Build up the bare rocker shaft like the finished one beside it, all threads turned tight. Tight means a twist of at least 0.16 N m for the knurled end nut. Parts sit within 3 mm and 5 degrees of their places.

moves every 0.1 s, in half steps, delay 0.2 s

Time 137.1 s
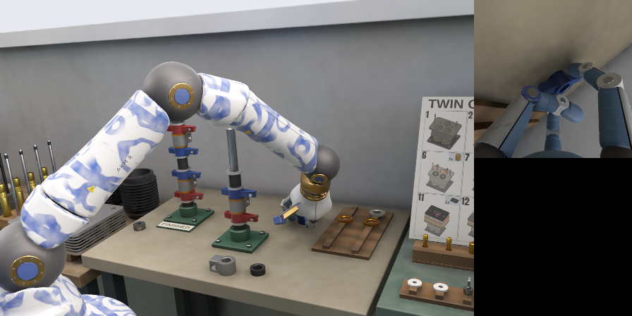C516 R531621512494576565494435575043t500529602i526515649m474515648e473531442

Ri492496498m508496498
Ri492496498m508496498
Ri492496498
Ri492497498
hold
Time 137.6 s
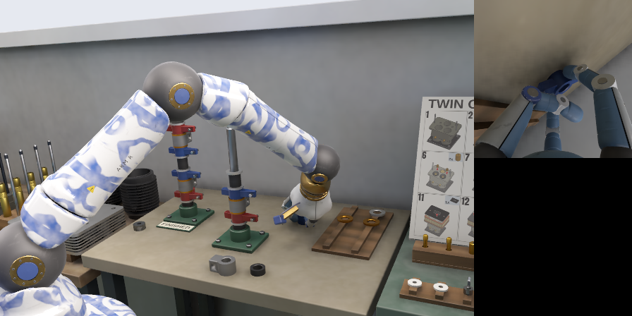C516 R531621512494576565494434575036t500529602i521511648m479511648e472531442

hold
R497482484497506499500
R492462469496514500500
R485440454493524499500
R479428448491530500500
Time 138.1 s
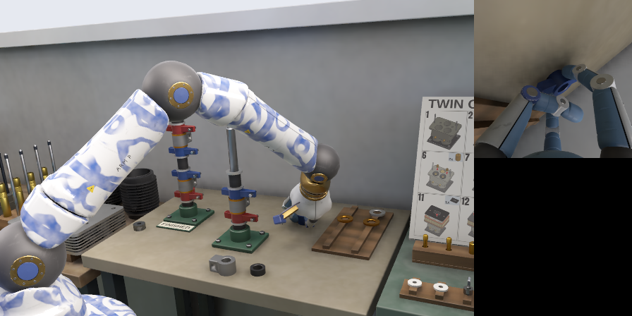C516 R531619510496576565496435576035t500529602i521510648m478510648e469527441

R475424452489532501500
R473426458487534502500
R470430466490536503500
R468430471490538503500
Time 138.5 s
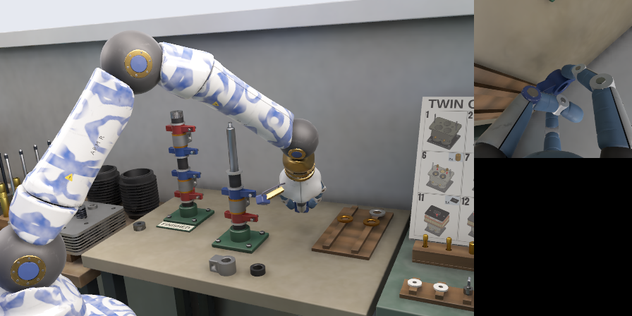C516 R526604499510580559513440579035t500529602i521509648m478510648e453513436

R471434476491538504500
R471436481493536503500
R472438483495536503500
R470438483495538503500
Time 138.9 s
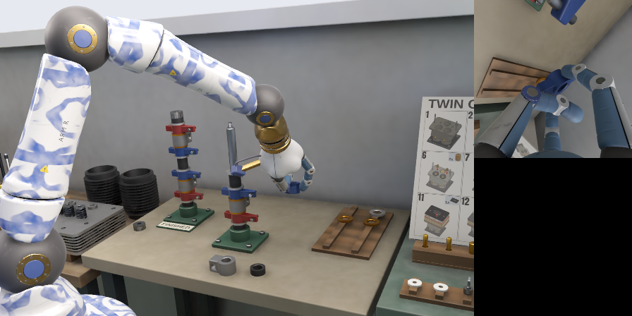C516 R520591493523584550536445576035t500529602i521509648m478510648e436505432

R472438487495538503500
R473440491496538502500
R472444493498536501500
R473448495500536500500
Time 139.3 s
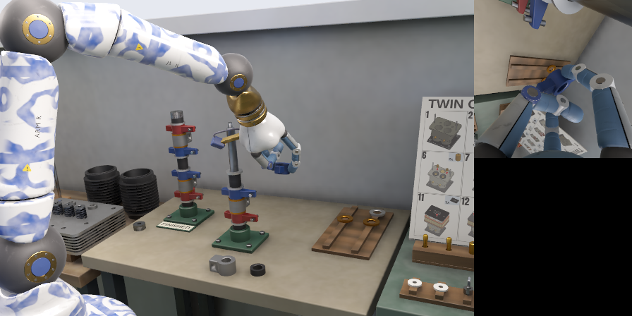C516 R514578489534586539556448565035t500529602i521509648m478510648e424502426

R474450497500538500500
R476454501500540500500
R477456502502538499500
R478460504501538497500
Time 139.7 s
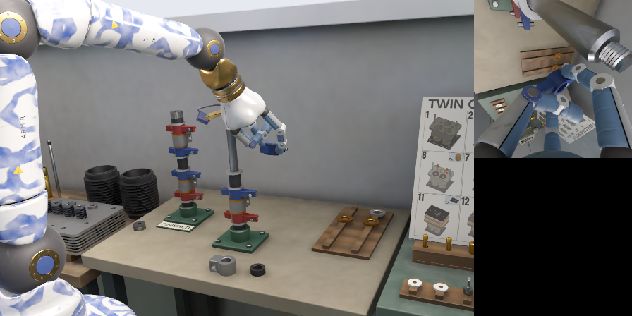C516 R509567488543586528571448547035t500529602i521509648m478510648e418501421

R478462506501538497500
R479466508502538495500
R479470508502538495500
R478472510502538495500
